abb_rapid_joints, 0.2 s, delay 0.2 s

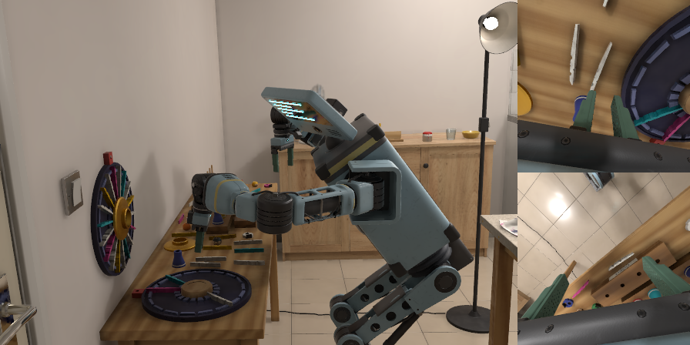R joints 145 69 -73 132 -59 110 -81, 340 -297 215, -1 0 -100, 48 88 0, 110. L joints 126 40 -85 91 83 -89 51, 614 224 75, 18 -1 -98, -1 100 -1, 24. Torso joints 268. Base. Camera 317 1809 678, 6 -97 -23, -100 -5 -5
T_ROB_R: MoveAbsJ [145.5,69.3,-73.0,132.4,-58.8,110.5,-81.2], vmax, fine, tool0;
T_ROB_R: g_MoveTo 110.0;
T_ROB_L: MoveAbsJ [126.1,40.1,-84.7,91.0,82.8,-88.9,51.5], vmax, fine, tool0;
T_ROB_L: g_MoveTo 24.1;
Set_torso [268.0];
Set_base [0.0,0.0,0.0];

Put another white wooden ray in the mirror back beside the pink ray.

T_ROB_R: MoveAbsJ [145.5,69.2,-73.0,132.4,-58.9,110.4,-81.1], vmax, fine, tool0;
T_ROB_L: MoveAbsJ [123.9,35.0,-84.6,95.5,80.7,-89.0,61.2], vmax, fine, tool0;
Set_base [0.0,-0.1,0.0];
